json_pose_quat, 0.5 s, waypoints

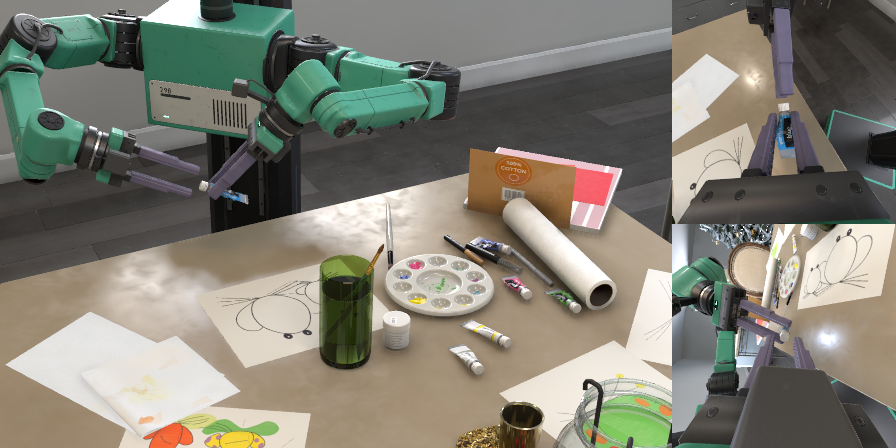R 458 121 909, -37 85 -37, 35 -25 -90, 28. L 443 163 898, 27 -62 -74, -92 -40 0, 20. Camera 1879 827 1736, -82 -27 -50, -31 95 1
{"right": {"position": [0.458, 0.121, 0.909], "rotation": [0.557, -0.788, -0.257, 0.051], "gripper": 0.028}, "left": {"position": [0.443, 0.163, 0.898], "rotation": [0.201, 0.779, -0.511, 0.303], "gripper": 0.020}}

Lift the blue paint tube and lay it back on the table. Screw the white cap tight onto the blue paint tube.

{"right": {"position": [0.466, 0.103, 0.917], "rotation": [0.558, -0.787, -0.257, 0.052]}, "left": {"position": [0.429, 0.245, 0.877], "rotation": [0.176, 0.890, -0.358, 0.221], "gripper": 0.000}}
